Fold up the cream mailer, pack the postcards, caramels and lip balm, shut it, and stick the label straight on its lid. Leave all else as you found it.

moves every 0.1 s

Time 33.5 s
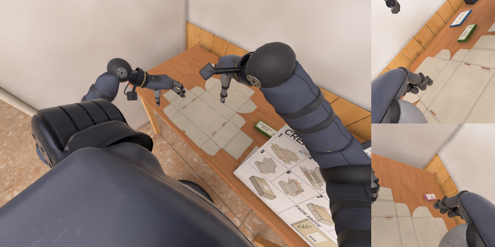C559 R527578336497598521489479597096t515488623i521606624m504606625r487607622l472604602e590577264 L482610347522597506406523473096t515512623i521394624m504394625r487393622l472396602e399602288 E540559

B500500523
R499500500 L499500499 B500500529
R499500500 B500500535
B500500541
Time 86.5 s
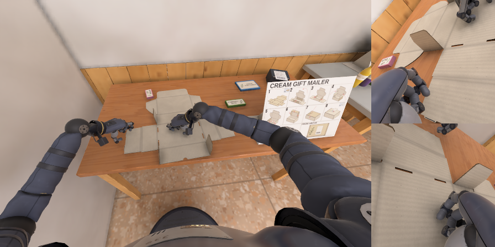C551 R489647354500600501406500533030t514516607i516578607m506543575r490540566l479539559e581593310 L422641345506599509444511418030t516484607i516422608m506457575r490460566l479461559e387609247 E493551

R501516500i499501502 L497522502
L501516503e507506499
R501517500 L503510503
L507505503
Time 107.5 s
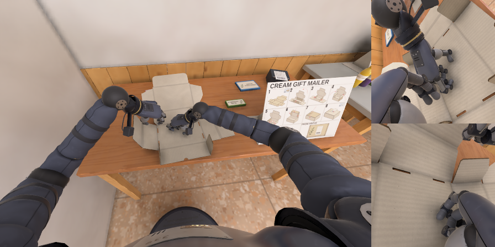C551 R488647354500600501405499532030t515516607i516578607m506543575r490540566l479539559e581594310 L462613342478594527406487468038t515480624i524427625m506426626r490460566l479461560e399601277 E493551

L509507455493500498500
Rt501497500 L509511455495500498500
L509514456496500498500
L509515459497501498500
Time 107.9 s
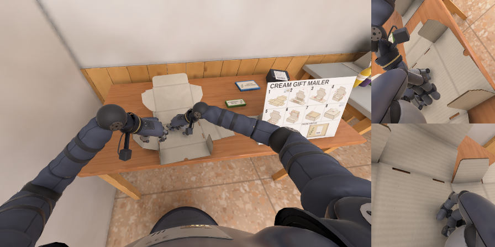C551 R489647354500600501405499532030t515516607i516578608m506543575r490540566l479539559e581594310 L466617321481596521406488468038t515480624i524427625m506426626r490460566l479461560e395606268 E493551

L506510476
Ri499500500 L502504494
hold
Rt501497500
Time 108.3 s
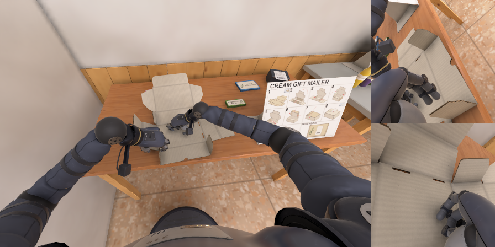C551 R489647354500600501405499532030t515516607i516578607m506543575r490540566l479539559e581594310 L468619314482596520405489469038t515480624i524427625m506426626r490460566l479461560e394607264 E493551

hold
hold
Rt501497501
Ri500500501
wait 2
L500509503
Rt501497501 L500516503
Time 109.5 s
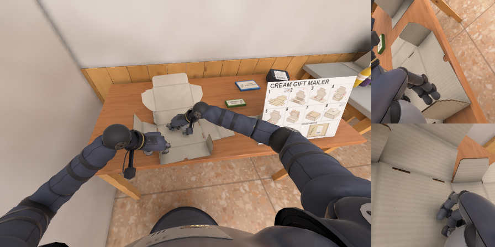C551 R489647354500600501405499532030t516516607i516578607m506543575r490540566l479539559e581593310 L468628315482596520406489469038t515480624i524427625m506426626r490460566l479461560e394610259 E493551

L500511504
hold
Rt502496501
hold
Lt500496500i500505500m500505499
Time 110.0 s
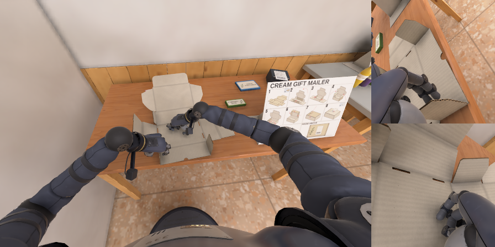C551 R489647354500600501405499532030t516516607i516578607m506543575r490540566l479539559e581593310 L468631315482596520406489469038t515480624i524427625m506426626r490460566l479461560e395611258 E493551

Lm500506499
Lt500496500i500505500m500506500
Ri499501501 Lt500496500i500506500m500505500
Li500505500m500505500
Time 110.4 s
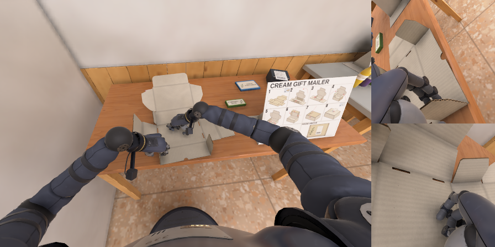C551 R489647354500600501405499532030t516516607i516578607m506543575r490540566l479539559e581593310 L468631315482596520406489469026t515475624i524435626m506434625r490460566l479461560e395611258 E493551

Lt500496500i500506500m500505500
Lt500496500i500506500m500505500
Lt500496500i500506500m500505500
Rt501496501 Lt499496500i500506500m500505500
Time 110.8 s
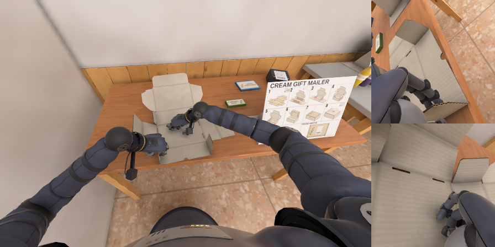C551 R489647354500600501405499532030t516516607i516578607m506543575r490540566l479539559e581593310 L468631315482596520406489469015t516470624i524442626m506440625r490460566l479461560e394611258 E493551

Lt499496500i500506500m500505500
Lt500496500i500506500m500505500
Lt500496500i499506500m500505500
Lt500495500m500505500
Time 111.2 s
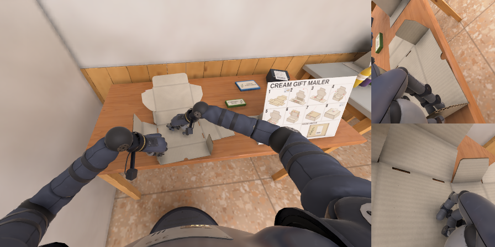C551 R489647354500600501405499532030t516516607i516578608m506543575r490540566l479539559e581593310 L468631315482596520406489469004t515466624i524448626m506446626r490460566l479461560e394611258 E493551

Lt500495500m500504500
Ri499502501 Lt500499500i500503499m500501500
L500502502t502484494i498510496m499507496r500500499l500500499
Lt504469485i495517492m498515491r500500497l500500497
Lt506459476i493522489m498519487
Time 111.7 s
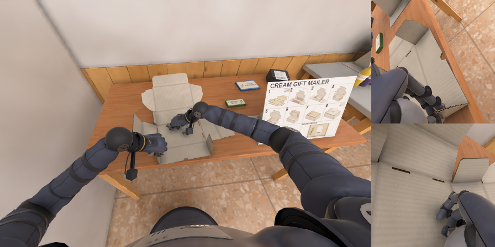C551 R489647354500600501405499532030t516516607i516578608m506543575r490540566l479539559e581593310 L468631315482596520406489469000t515463624i524450625m506449625r490460565l479461558e394611258 E493551

Lr500500497
Lt506460476i492522488m497519488r500500497l501499498
Ll501499498
L499499504r500500497l501499498
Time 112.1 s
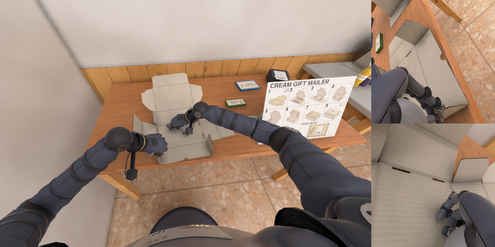C551 R489647354500600501405499532030t516516607i516578608m506543575r490540566l479539559e581593310 L468631315482596520406489469000t515462624i524451625m506450625r490460561l479460555e394611258 E493551

L498497507499499501500l500500498
L498495511499499502500r500499497l500500498
L497493516
L496493519500500502500m497520487r500499498l500499498
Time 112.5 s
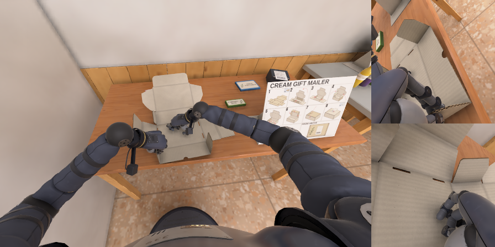C551 R489647354500600501405499532029t516517607i516579608m506543575r490540566l479539559e581593310 L468629318481596519406488468000t515462624i524451625m507449625r490459558l479460553e395610262 E493551

L496495521500500502500
L497497523500499503500
Rt501493501 L497498524r500499499l500499499
Ri500499501 L497501524501500502500
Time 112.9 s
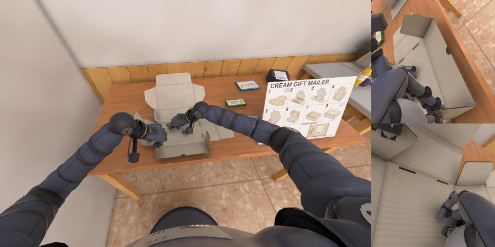C551 R489647355499600502405499532028t515519607i516580608m506543575r490540566l479539559e581594310 L467628325479596517406485468000t514462624i524452625m507449626r490459557l478458552e398608267 E493551

Rt503492500 L496504524501499502500
Rt504491500 L497506523501499502500t509460476i493519490m497522485r499499499
Rt506491500i500499500 L496508522501499503500i494517491
Rt506491500 L495512522500499503500
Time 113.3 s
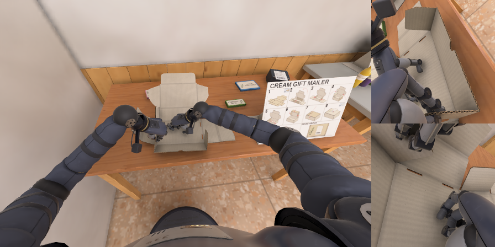C551 R489647355499600502405499532029t513518607i516579608m506543575r490540566l479539559e581594310 L466628334476596517407482467000t511462623i523455624m507448626r490458556l478458551e400607272 E493551

Rt507491500i500498500 L494516522t510460477i493517490m497521486
Rt508491500 L494519520499500502500
Rt508491500i500498501 L494521517499500503500
Rt508491500 L493521514499499503500
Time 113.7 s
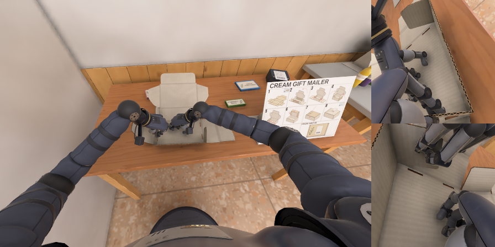C551 R489647355500600502405499532029t514517607i516578607m506543575r490540566l479539559e581594310 L465630341475595517407481467000t507462623i523456623m507448626r490457556l478458551e402606276 E493551

Rt508491500 L493520510500499503500
L494518506
hold
hold
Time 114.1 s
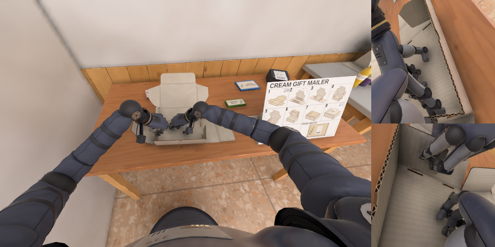C551 R488647355500600502405499532029t515516607i516577608m506543575r490540566l479539559e581593310 L465632343474595517408481467000t505462622i523457623m507449625r490457556l478458551e403606276 E493551

Ri500501500
Rt508491499 L494514502
L493515503499502503500
L492517505500505503500
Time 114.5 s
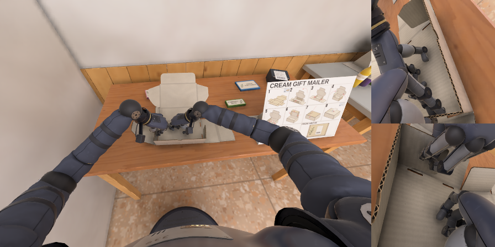C551 R489647355500600502405499532029t515516607i516577608m506543575r490540566l479539559e580593310 L464632343475595517407481469000t505462622i523456623m507449625r490457556l478458551e403606276 E493551

L491518507500506503500
L490518507500506503500
Rt507492499 L491517506500507503500
L491517505500507502500
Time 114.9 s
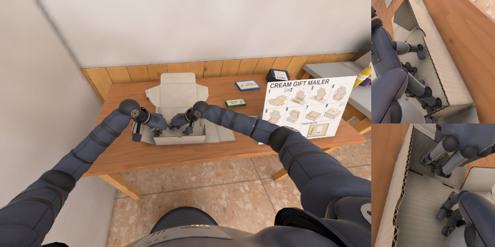C551 R489647355500600501405499532030t516516607i516577608m506543575r490540566l479539559e580593310 L463635346476595519405480478000t506462623i524453624m507450625r490457556l478458551e402605276 E493551

Ri499501500 L493516505
L494515504500502503500
L495513503
L495514504
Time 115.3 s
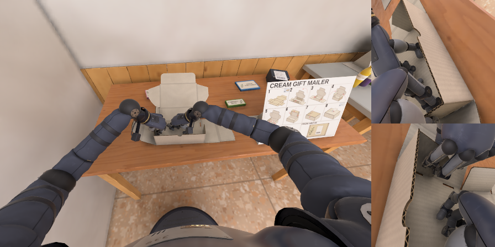C551 R489647355500600502405499532030t516516607i516578607m506543575r490540566l479539559e580593310 L462636347476595520404480479000t507463623i524453625m507451624r490457556l478458551e402605277 E493551

Rt507492498
hold
hold
R504503497
R504488497498501500500
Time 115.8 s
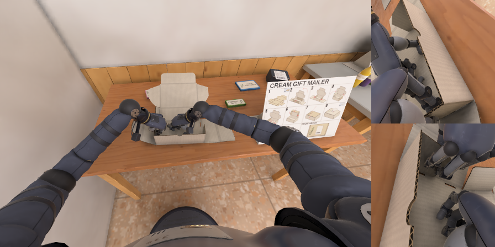C551 R490646354501600500405501532034t521512608i516579608m506543575r490540566l479539559e581593310 L462636347476595520404480479000t507463623i524453625m507451624r490457556l478458551e402605277 E493551

R502474501e509487504
R502466503500502501500t496502499i500499500
R507465504500504500500t494505499
R511464505499506500500
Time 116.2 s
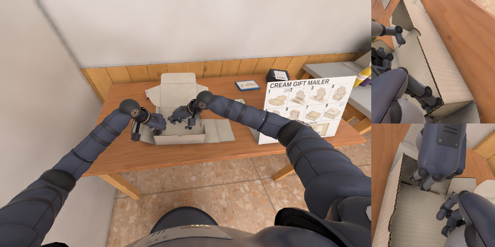C551 R492630354500600501407500536031t518514607i516578608m506543575r490540566l479539559e585587311 L462636347476595520404480479000t507463623i524453625m507451624r490457556l478458551e402605277 E493551

R516464507499508500500
R519463508500509500500
R521462509500510500500
R520465509499510500500
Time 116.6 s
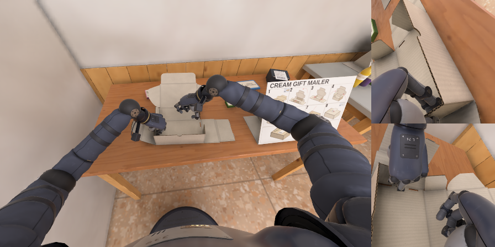C551 R501613357499600501413499549030t516516607i516578608m506543575r490540566l479539559e592580311 L462636347476595520404480480000t507463623i524453625m507451624r490457556l478458551e402605277 E493551

R511479506499506500500
R502495503
R499501503
R499502503
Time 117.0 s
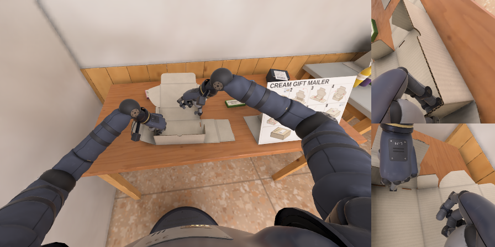C551 R503609357499600500415499552030t516516607i516578608m506543575r490540566l479539559e594577311 L462636347476595520404480480000t507463623i524453625m507451624r490457556l478458551e402605277 E493551

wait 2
R499503503
R499504504
R498504504
hold
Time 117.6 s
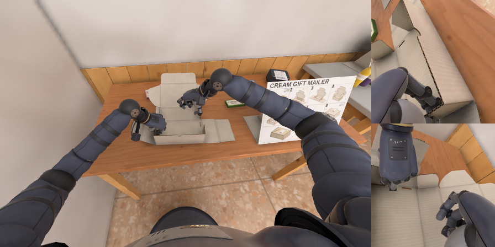C551 R503610358499600500415499552030t516516607i516578608m506543575r490540566l479539559e594578312 L462636347476595520404480480000t507463623i524453625m507451624r490457556l478458551e402605277 E493551

R499502503
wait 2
Rt509505502i500506502m500500503
Rt533521503i501526507m499506524r500498510l500500502
Rt549541494i505547502m497543549r497519544l498503522
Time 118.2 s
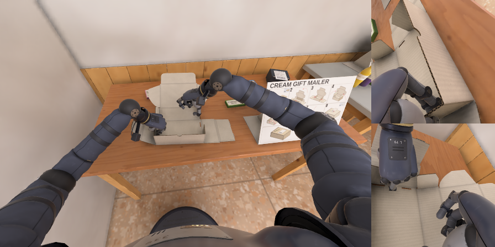C551 R503610358499600500415499552029t528521610i516586612m506543582r490539568l479539560e594578312 L462636347476595520404480480000t507463623i524453625m507451624r490457556l478458551e402605277 E493551

Rt544558478i507551492m498596532r492567551l490534544
Rt517563467i508536485m499601501r493600521l484571532
Rt493551469i507517488m502567478r496582492l484575506
Rt487529482i504508492m501520487r500540481
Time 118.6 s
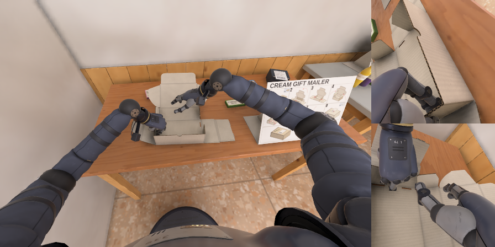C551 R503610358499600500415499552037t570591580i524639601m504647608r483631610l464602601e594578312 L462636347476595520404480480000t507463623i524453625m507451624r490457556l478458551e402605277 E493551

Rt486513494m501506494r500512490l497516489
R499502503500501500500t492504501m500503497r499507493l498508493
R502504509501501505500l498506494
R505507517502501512500t500500501
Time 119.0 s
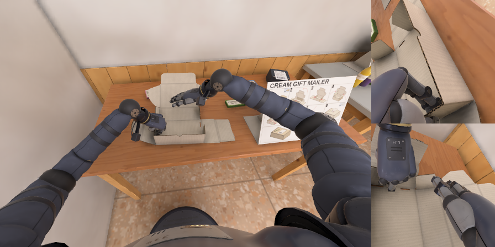C551 R503610359496600501415496553030t556604574i526643597m504653602r482645598l460622587e595578311 L462636347476595520404480479000t507463623i524453625m507451624r490457556l478458551e402605277 E493551

R507508521502502516500
R507508522503502517500t499500500l500499500
R507508522503502517500t496502500e511511486
R506508522503502517500l500499500
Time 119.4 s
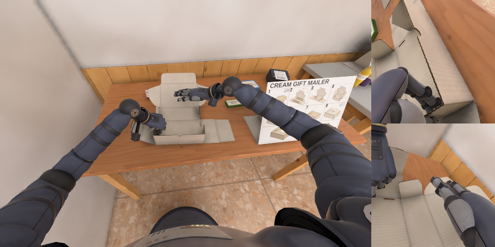C551 R505613368472596505420473554030t557603574i526643597m504654602r482645597l460620589e600584304 L462636347476595520404480480000t507463623i524453625m507451624r490457556l478458551e402605277 E493551

R506508522503502517500t494502500l500503496
R507509521502502517500t497501500
R506513520501502516500t501500500
R504518517500502515500t503499500
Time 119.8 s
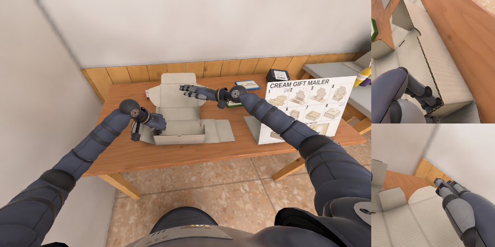C551 R508616376448585510432452555029t553605575i526643597m504654602r482645597l461620588e600592299 L462636347476595520404480480000t507463623i524453625m507451624r490457556l478458551e402605277 E493551

R502528511497501512500
R500538505493500509500t501500500
R498538500493500505500
R498532497495500502500
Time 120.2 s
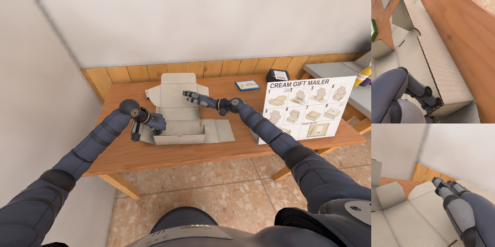C551 R508629378437577504440448560030t556604574i526643597m504654602r482645597l461621588e593603295 L462636347476595520404480480000t507463623i524453625m507451624r490457556l478458551e402605277 E493551

R498526496498499501500t498501500
R499523495t496501500
R499518497
R499514500t501500500
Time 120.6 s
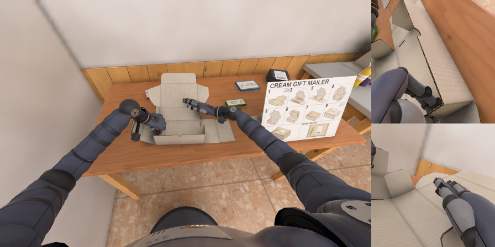C551 R508639375436577502440448560028t552605574i526643597m504654602r482645597l461621588e590607293 L462636347476595520404480480000t507463623i524453625m507451624r490457556l478458551e402605277 E493551

R502509494501495499500t503499500e502500499
R506505484502488498500
R508504480503485498500
R508506480503484498500l499502497
